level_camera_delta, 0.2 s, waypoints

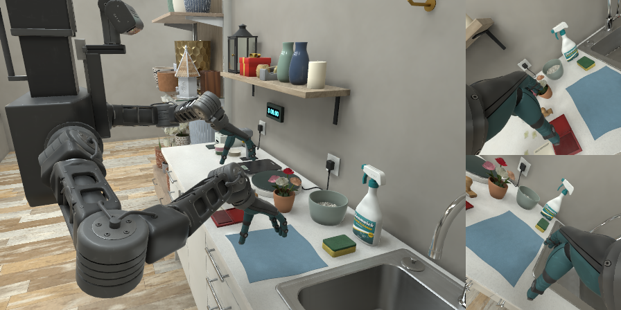R 78 505 775, 2 100 0, 91 -2 42, 96, tips 15 -12 123, 21 106 124, 4 106 125, -13 107 122. L 17 386 1069, 0 100 0, -93 0 -36, 96, tips 15 12 123, 21 -106 124, 4 -106 125, -13 -107 122. Base. Camera 1571, 0 33 94, 100 0 0

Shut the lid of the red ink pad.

R480499522496488507500i500500500r500500500 L500500500 B500500500
